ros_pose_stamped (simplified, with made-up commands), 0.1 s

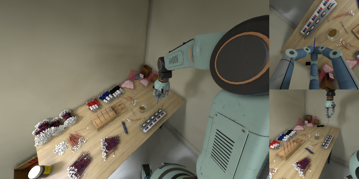R 441 19 268, -3 -4 -100, 67 74 -5, 0, tips 0 -9 146, 5 3 144, -5 3 145. Base. Camera 49 206 796, 65 -3 -76, -5 -100 0
pose: {position: {x: 0.4412, y: 0.0194, z: 0.2679}, orientation: {x: -0.359, y: -0.933, z: 0.024, w: 0.007}}
gripper: {position: 0.0000}
thumb: {thumb_x: 0.0000, thumb_y: -0.0087, thumb_z: 0.1458}
index: {index_x: 0.0052, index_y: 0.0033, index_z: 0.1444}
middle: {middle_x: -0.0054, middle_y: 0.0033, middle_z: 0.1451}
base: {forward: 0.0000, left: 0.0000, turn_left: 0.000}

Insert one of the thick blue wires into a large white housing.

pose: {position: {x: 0.4454, y: -0.0132, z: 0.2192}, orientation: {x: -0.267, y: -0.963, z: 0.031, w: 0.009}}
thumb: {thumb_x: 0.0000, thumb_y: -0.0028, thumb_z: 0.1432}
index: {index_x: -0.0010, index_y: -0.0006, index_z: 0.1406}
middle: {middle_x: 0.0008, middle_y: -0.0004, middle_z: 0.1417}
base: {forward: 0.0001, left: -0.0001, turn_left: 0.000}
